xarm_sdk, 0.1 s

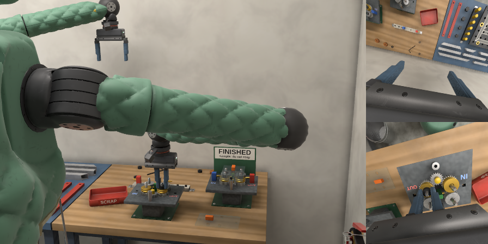R 588 -294 111, 0 0 -100, 1 100 0, 19. L 900 -17 540, 0 0 -100, 0 100 0, 110. Base. Camera -766 -657 718, 95 19 -26, 19 -98 -3
right.set_servo_cartesian([588.4, -294.1, 111.2, 179.9, -0.2, 179.6])
right.set_gripper_position(144)
left.set_servo_cartesian([900.0, -16.6, 539.7, 179.9, -0.1, 180.0])
left.set_gripper_position(850)
base.move(0.0, 0.0, 0.0)

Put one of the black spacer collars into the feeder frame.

right.set_servo_cartesian([587.5, -293.9, 110.6, 180.0, -0.2, 179.6])
right.set_gripper_position(252)
left.set_servo_cartesian([900.5, -16.8, 539.3, 179.9, -0.1, 180.0])
